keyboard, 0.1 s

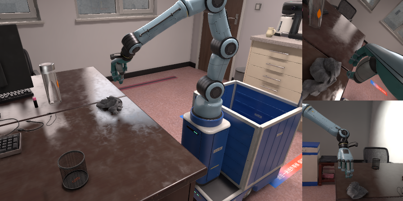R -183 422 1088, -2 100 5, -59 -5 80, 26, tips 18 35 147, 28 79 149, 8 78 148, -12 48 78, -25 47 70. Camera 558, 0 45 89, 100 0 0

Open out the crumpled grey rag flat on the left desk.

> d1 f6 s3 i1 e4 x6 thumb 0 7 -1 index 0 -4 -1 middle 0 -4 -2 ring 0 -1 -3 little 0 0 -2
